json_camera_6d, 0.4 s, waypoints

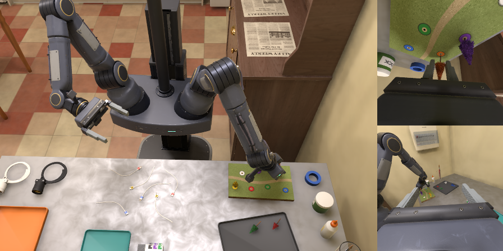R -246 1 1063, 87 41 -27, -49 73 -47, 110. L 353 172 1268, 51 29 81, -48 -69 55, 27. Camera 1962, -3 -62 -79
{"right": {"position": [-0.246, 0.001, 1.063], "rotation": [-0.002, -0.537, -0.844, -0.493, 0.735, -0.466], "gripper": 0.110}, "left": {"position": [0.353, 0.172, 1.268], "rotation": [-0.715, 0.666, 0.213, -0.476, -0.687, 0.549], "gripper": 0.027}}

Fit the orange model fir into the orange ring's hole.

{"right": {"position": [-0.246, 0.001, 1.063], "rotation": [-0.003, -0.538, -0.843, -0.493, 0.734, -0.467], "gripper": 0.110}, "left": {"position": [0.353, 0.175, 1.270], "rotation": [-0.715, 0.666, 0.212, -0.476, -0.686, 0.549], "gripper": 0.000}}
